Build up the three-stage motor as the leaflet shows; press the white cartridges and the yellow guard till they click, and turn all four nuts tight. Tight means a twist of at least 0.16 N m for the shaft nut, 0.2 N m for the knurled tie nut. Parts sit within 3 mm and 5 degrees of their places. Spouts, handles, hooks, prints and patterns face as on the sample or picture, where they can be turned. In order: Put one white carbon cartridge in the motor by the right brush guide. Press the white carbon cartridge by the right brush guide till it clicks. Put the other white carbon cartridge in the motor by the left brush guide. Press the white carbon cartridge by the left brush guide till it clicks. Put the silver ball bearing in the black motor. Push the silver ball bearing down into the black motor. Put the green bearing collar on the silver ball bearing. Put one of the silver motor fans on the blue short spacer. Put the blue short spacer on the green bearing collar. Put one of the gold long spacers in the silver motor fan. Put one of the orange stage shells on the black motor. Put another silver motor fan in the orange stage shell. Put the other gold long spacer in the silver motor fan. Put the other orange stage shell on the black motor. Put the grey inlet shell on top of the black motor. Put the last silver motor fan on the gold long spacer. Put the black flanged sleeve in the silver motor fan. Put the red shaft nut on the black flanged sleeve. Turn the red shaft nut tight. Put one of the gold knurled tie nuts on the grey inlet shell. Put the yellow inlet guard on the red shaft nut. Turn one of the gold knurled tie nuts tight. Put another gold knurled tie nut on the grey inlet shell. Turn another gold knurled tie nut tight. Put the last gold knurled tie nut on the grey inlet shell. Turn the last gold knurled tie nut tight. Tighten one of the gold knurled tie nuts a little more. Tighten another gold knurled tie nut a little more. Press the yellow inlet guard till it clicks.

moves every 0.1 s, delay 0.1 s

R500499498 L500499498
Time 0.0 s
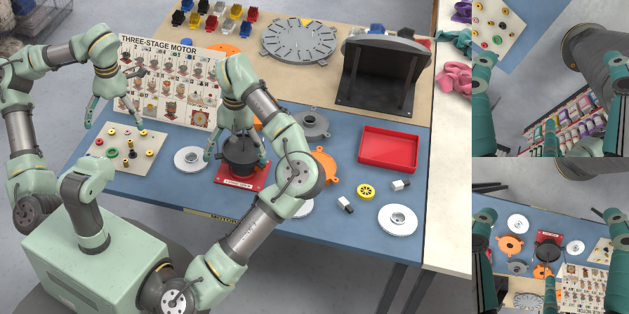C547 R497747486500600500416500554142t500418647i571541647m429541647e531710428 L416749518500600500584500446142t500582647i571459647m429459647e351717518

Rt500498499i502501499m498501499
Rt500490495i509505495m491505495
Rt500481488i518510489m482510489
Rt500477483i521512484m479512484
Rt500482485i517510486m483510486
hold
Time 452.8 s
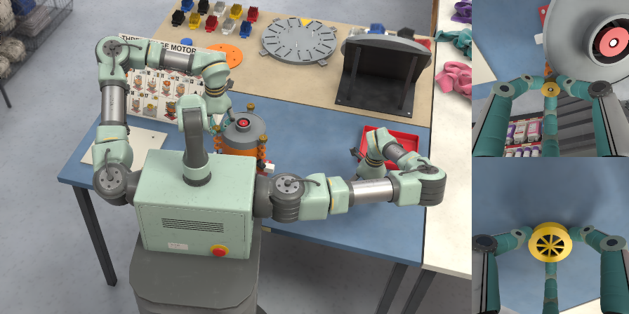C547 R606850532500600500600500507052t500466645i529518645m471518646e619764467 L482793551500600500600500499019t500517646i514490645m484492646e412724550

L498498498500517500500m535517474
L498498498500513500500i471522475
Rt501516495m524489490 Lm536515473
hold
Li473524475m537513473
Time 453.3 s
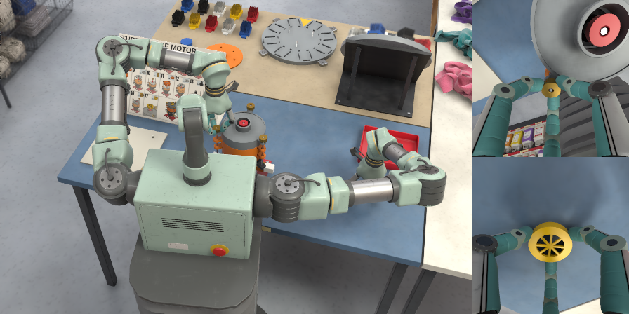C547 R606850532500600500600500507052t500466645i529518645m471518646e619764467 L482794551500600500598500480019t500517646i511489645m482495646e412724549

hold
Rt501515495i476487489m523489490 Li474525475m538512473
L498498498500504500500t500468479i469527468m543515465
L498498498500511500500t499467477i467528466m544515463
Rt501516495i475486489 L498498498500514500500i467529465m544515462
Lt499467477i468529465
L498498497i469530465
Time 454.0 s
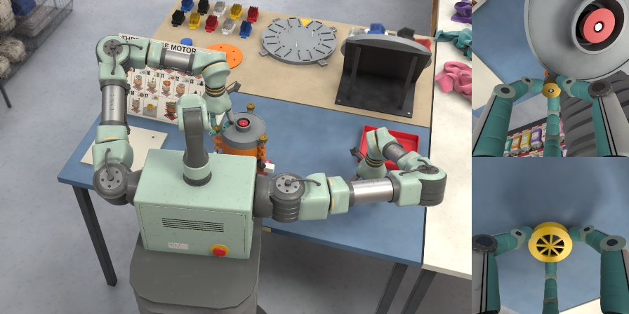C547 R606850532500600500600500507052t500466645i529518645m471518645e619764467 L482794551500600500596500470019t500517645i510488645m482495645e412724549

Lt499467477i470531465m546513462
hold
Lt499467477i468533464m544511464
L499498500500502500500
L499498500500507500500
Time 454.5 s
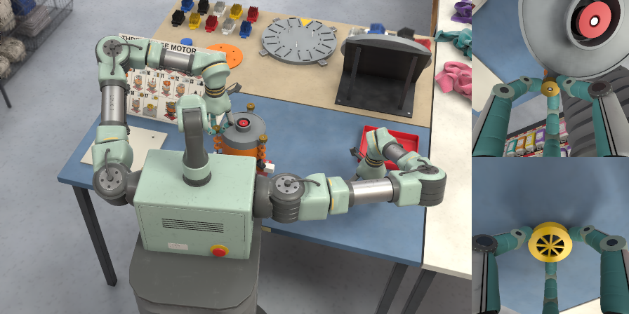C547 R606850532500600500600500507052t500465646i529518645m471518645e619764467 L482794551500600500595500467018t500517645i512487645m484496645e412724549

L499498500500513500500t499467476i468534463m543510464
L499498500501512500500
Rt501516495i476487490m523489491 Lt499467477i469535463m544509464
L499498500500504500500t499468477i470536463
Lt499468477m544508464
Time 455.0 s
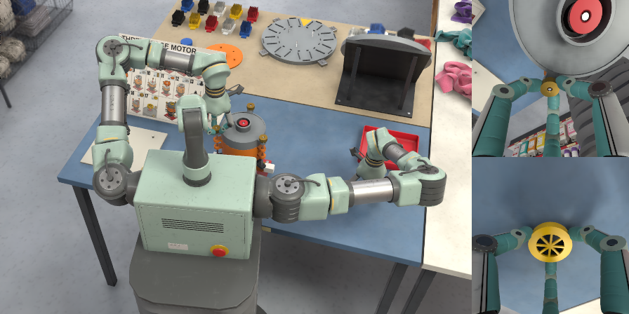C547 R606850532500600500600500507052t500465646i529518645m471518645e619764467 L482794551499600500591501458018t500516645i511486645m484496645e413723549

Lt499468477i470537462m544507465
Lt499468477i470538462
L499498500500503499500t498468477m545506465
L499498500501507499500t498468477i471538462
L499498500501509499500t498468477i471539462m545505465
Lt498468477
